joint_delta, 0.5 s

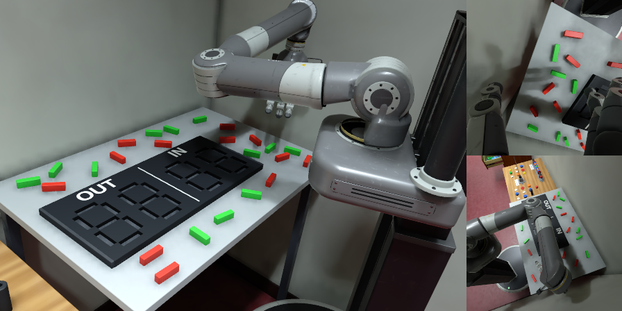R joints 2 100 -104 117 42 135 102, 302 -405 962, 0 0 -100, 0 100 0, 152, tips 0 -93 176, 30 122 159, 0 90 178, -30 122 159. Torso joints 797. Camera 154 883 1439, 20 -86 -48, -95 -28 11

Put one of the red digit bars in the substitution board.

R492496515518516475446481t500514500i500503497m500485500r500503497
